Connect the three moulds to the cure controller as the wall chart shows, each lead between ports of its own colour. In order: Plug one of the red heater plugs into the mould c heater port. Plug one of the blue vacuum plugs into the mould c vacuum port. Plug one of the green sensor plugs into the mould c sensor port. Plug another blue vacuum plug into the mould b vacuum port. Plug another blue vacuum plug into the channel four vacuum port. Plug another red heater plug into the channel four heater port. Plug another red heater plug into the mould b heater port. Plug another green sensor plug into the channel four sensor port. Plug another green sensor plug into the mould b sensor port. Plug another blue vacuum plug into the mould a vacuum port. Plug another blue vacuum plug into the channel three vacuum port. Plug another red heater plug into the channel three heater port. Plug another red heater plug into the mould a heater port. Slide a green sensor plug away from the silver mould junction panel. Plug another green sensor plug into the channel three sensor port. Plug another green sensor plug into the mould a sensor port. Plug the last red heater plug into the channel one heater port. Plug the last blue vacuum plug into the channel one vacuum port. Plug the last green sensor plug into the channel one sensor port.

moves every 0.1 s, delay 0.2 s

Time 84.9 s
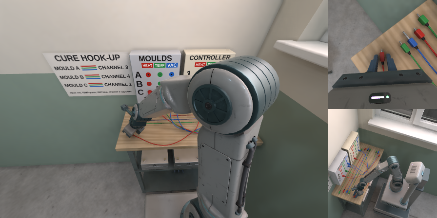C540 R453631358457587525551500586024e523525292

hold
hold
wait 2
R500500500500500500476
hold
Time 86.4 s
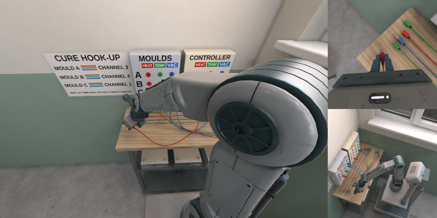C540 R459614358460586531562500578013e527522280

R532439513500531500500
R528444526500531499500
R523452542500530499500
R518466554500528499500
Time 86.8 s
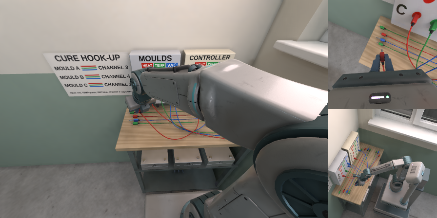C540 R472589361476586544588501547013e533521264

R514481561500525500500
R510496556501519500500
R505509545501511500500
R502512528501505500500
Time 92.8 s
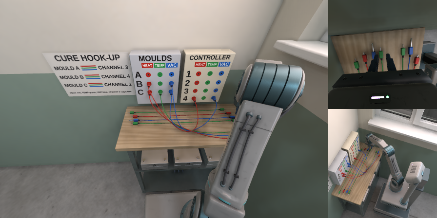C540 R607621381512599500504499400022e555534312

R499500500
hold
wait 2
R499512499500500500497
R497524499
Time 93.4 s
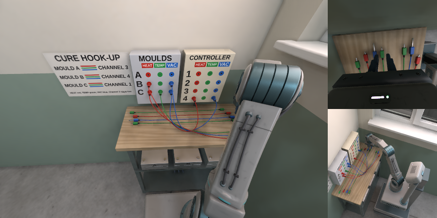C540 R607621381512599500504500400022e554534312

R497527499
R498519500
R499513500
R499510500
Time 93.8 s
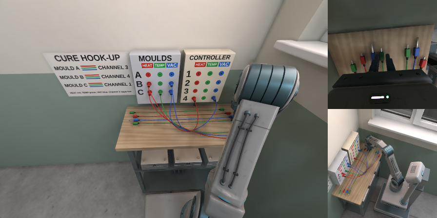C540 R606630381512599500504500400019e555535314

hold
hold
hold
R500500500
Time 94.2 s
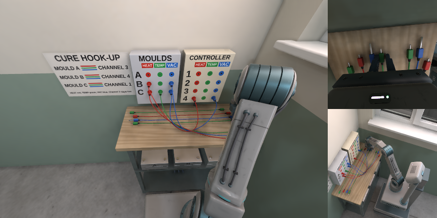C540 R606632381512599500504500400019e555536315

hold
hold
hold
R500500500500500500481
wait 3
R499497495
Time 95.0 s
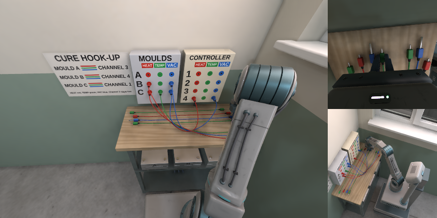C540 R606632381512599500504500400013e555536315

R498491486
R498492480501499500500
R498502480
R498509486
R499506494499500500500
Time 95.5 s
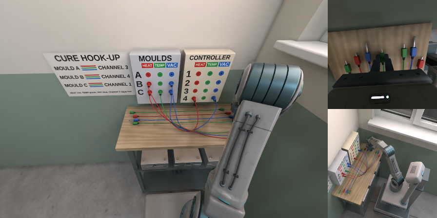C540 R605630377512599501505500400013e554533311

hold
hold
hold
R500500500500500500514
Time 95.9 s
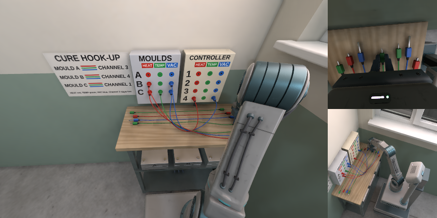C540 R605632373512599501505500400013e554532309

R500500500500500500507
hold
hold
R500500500500500499500
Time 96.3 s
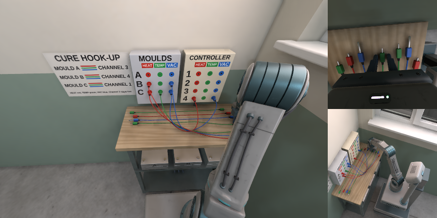C540 R605632373512599501505500400020e554532310

R501499500501500494500
R502499500501500488500
R502498499501500480500
R500498500501500476500
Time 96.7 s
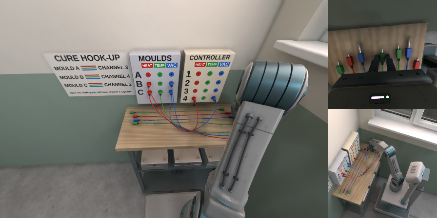C540 R605632373517599501505500400020e552532309

R499498500501500478500
R500499500501500483500
R501499500501500490500
hold
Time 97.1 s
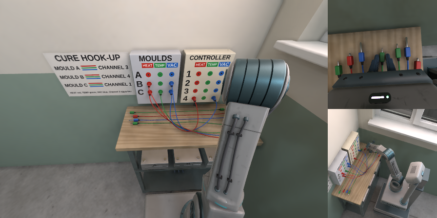C540 R605632373544590502505500400020e543530309

R500500500500500499500
hold
hold
hold
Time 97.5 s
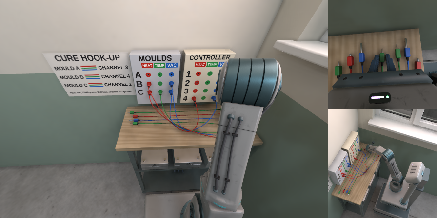C540 R605632373550587503505501400020e540530309

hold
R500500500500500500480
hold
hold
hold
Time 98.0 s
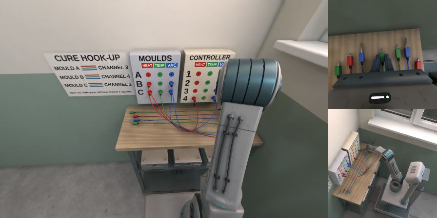C540 R605632373550587503505500400013e540530309

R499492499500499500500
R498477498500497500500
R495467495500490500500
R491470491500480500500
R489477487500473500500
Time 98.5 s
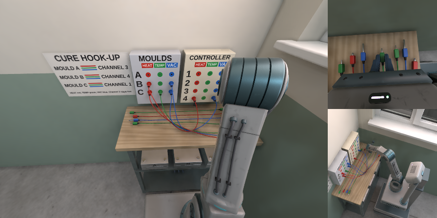C540 R605626373550587505508500400013e540529306

R488481486500470500500
R487482488500469501500
R484483491500469501500
R478483498500469500500
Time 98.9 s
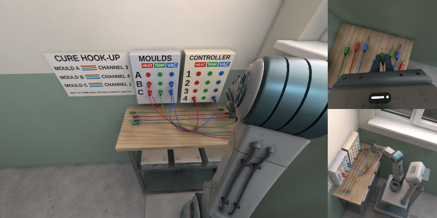C540 R599616367544586525549500413013e539522284

R471483507500469500500
R464482517499468500500
R459481524499468500500
R456482528500468501500
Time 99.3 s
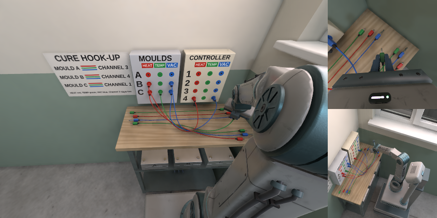C540 R589608369529586541581500442013e538521273

R455482529500469501500
R457488532500470501500
R459497536500472500500
R466507537501478500500
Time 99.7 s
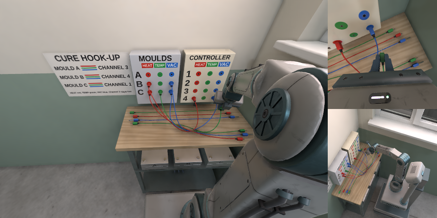C540 R573602379512587548597500476013e538521273

R476513532501485500500
R486512522500492500500
R494507511500496500500
hold
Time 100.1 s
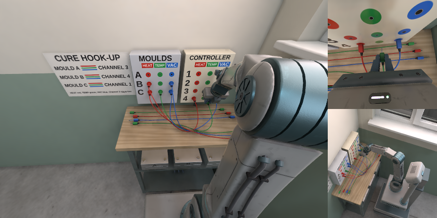C540 R561605393499587550600500503013e537522284

hold
hold
hold
hold
hold
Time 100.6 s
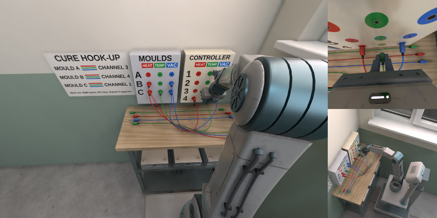C540 R560606394498587550600500505013e537523287

R501500503494502500500
R501500507490503500500
R500500512491502500500
R499500514
R499500515
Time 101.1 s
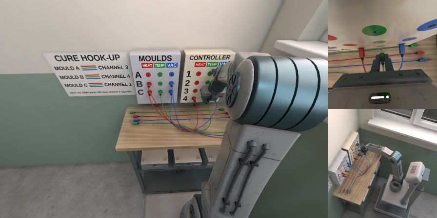C540 R560606397499591542600500503013e537524293

R501500517
R501500514
hold
R501500505
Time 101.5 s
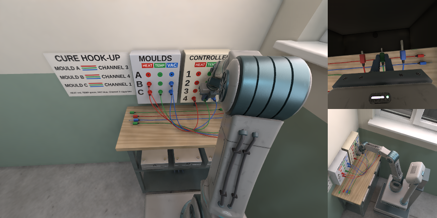C540 R560606401498592539600501503013e537525297

R501500500
R501500499
R501500499
hold
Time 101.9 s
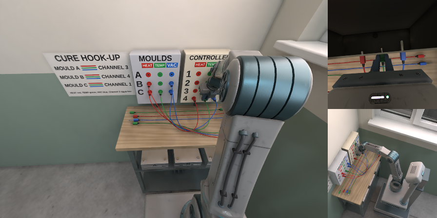C540 R560606400498591541600500503013e537525297

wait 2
R501500499500500500540
R501500499500500500540
R500500500500500500540
R500500500500500500517
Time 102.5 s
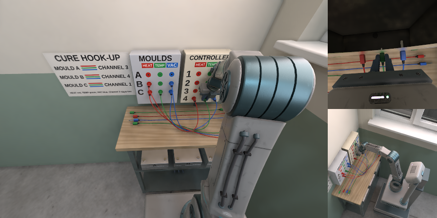C540 R560606400498591541600500503043e537525296

hold
hold
R499492496
R498479490500499500500
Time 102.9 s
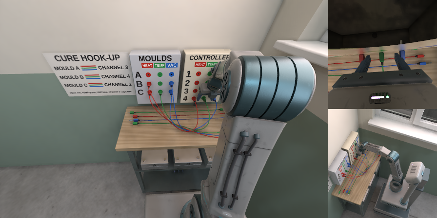C540 R560606400498591541600500503070e537525296

R491468479501495500500
R480467468501488500500
R468469459501481500500
R462472455501477500500
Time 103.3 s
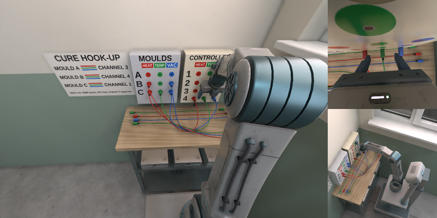C540 R557597394497591542600500508070e537523285

R458475455501476501500
R456477456501475501500
R451481461501474501500
R445487468501473501500
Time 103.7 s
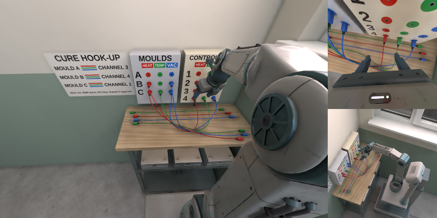C540 R542586377484590541593500538070e537521265

R439496477500473501500
R435503487500473502500
R434508493500474502500
R434510496500475502500
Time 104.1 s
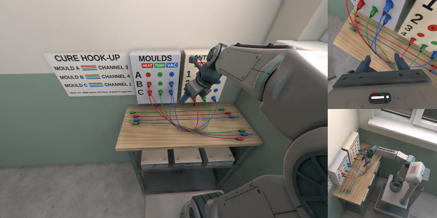C540 R520582365470589533573499569070e538522259

R434510497501475502500
R433510497501475502500
R434511497501475502500
R435514497500475502500
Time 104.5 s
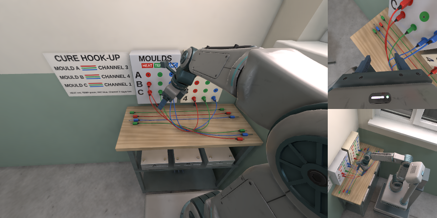C540 R496585363459588523548500588070e537521265

R443524499500477502500
R454539501500479502500
R471551502500482502500
R487557504500487502500
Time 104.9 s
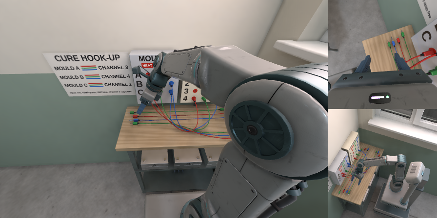C540 R468593362452587506512500599070e529522282

R497553504500491501500
R501543504500494501500
R501528503501496500500
R501513501
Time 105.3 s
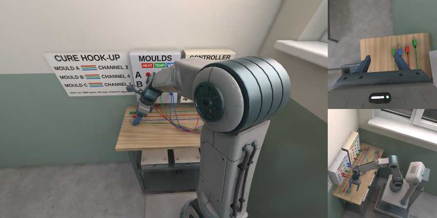C540 R462613364450587497495500600070e524525293

hold
hold
hold
hold
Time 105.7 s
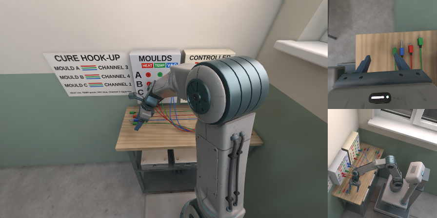C540 R463620364450587496492500600070e523526297

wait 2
R493507499500502500538
R486513499499504500500
R488516499
R495515499
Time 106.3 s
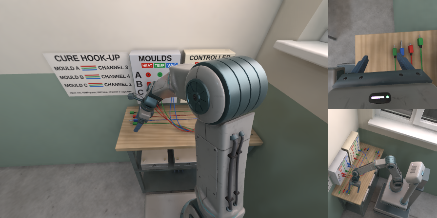C540 R460623364450587497494500600108e522527298

R499515499
R498516500
R497513501
R498509500
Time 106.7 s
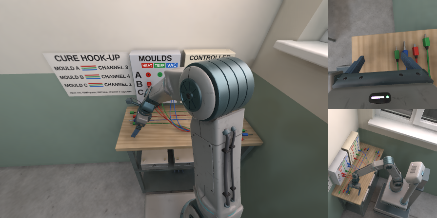C540 R458628364450587497495500600108e520528300

R499505499
hold
hold
R500500500
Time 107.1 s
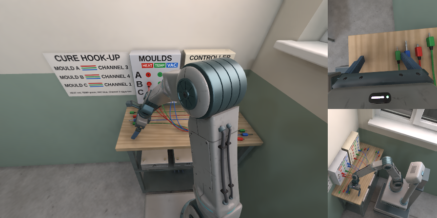C540 R458632364450587497495500600108e519529303

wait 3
R500500500500500500460
R500500500500500500460
R500500500500500500460
R500500500500500500460
R500500500500500500460
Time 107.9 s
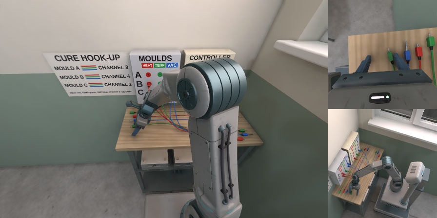C540 R458632364450587497495500600056e519529303

R500500500500500500472
hold
hold
R502491500500501500500
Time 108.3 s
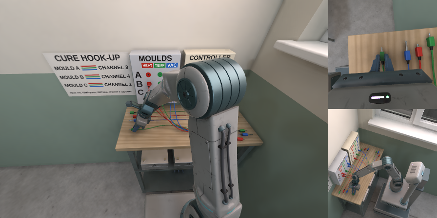C540 R457632364450587497495500600013e519529303

R505476500500503500500
R511460498501509500500
R518452495501519500500
R523451493500527500500
R524453492500530500500
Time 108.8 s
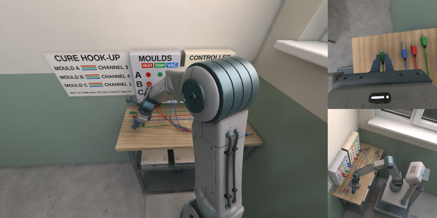C540 R460623364450587500501500600013e522526296

R524454492500531500500
R524454492500531499500
R525456496499532499500
R524459502499532500500
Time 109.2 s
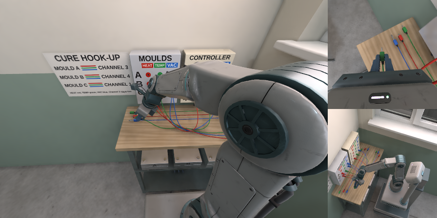C540 R469604361454586520539500592013e531521275

R525463511500532500500
R525468520500532499500
R524473530500532499500
R524476537500532500500
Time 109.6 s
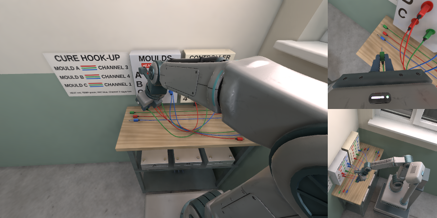C540 R479587361467586538575500566013e537521261

R524482542500530500500
R523491547500528500500
R518502545501522500500
R512511538501514500500
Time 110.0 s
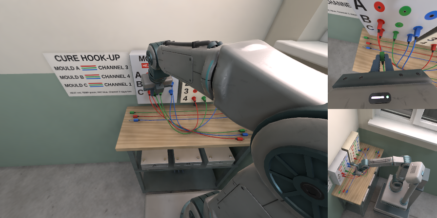C540 R489577375486587548596500528013e533521267

R506512525501507500500
R502507512500503500500
hold
R500500499
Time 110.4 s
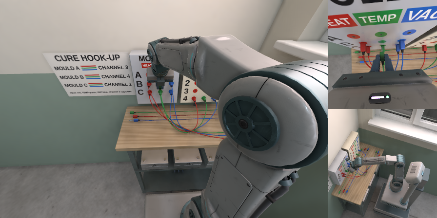C540 R495580391497587550600500505013e530522281

hold
hold
hold
hold
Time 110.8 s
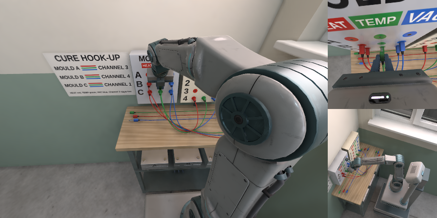C540 R495580391497587550600500505013e530522281

R500500504500501500500
R500500508499501500500
R500500512
R500500514
R499499515
R499500517
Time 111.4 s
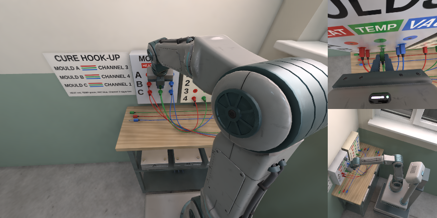C540 R495580393498587549600500504013e529522284

R499500514
hold
R500500505
R500501500
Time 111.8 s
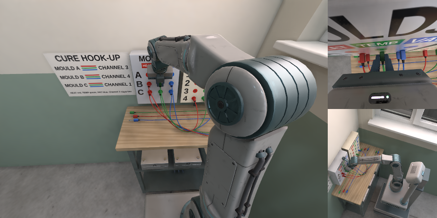C540 R494580398498588547600500504013e528523289

R500501499
hold
hold
hold
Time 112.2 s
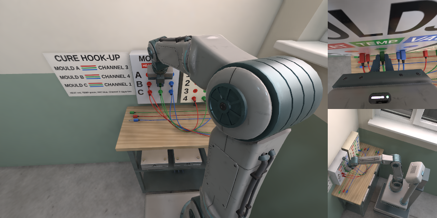C540 R494580397498587549600500504013e529523287

hold
R500500500500501500540
R500500500500501500540
R500500500500500500531
hold
